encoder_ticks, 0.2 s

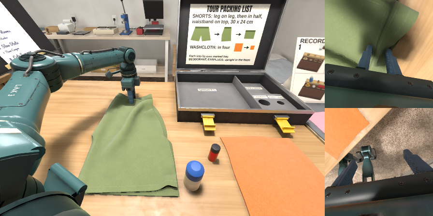R joints 114 76 -86 120 -70 110 -131, 334 -329 966, -1 1 -100, -1 -100 -1, 108. L joints 95 56 -103 64 98 -85 124, 529 456 797, -4 -3 -100, 89 46 -4, 31. Torso joints 248. Base. Head 30 38. Camera 104 43 1189, 68 39 -62, 50 -87 0
3350,2913,1068,3416,1257,3302,553,108,3134,2688,873,2771,3167,1076,3455,31,248,0,0,2048,2388,2480

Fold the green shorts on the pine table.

3350,2911,1068,3414,1257,3303,554,108,3130,2692,870,2783,3166,1076,3463,24,248,0,0,2048,2387,2480
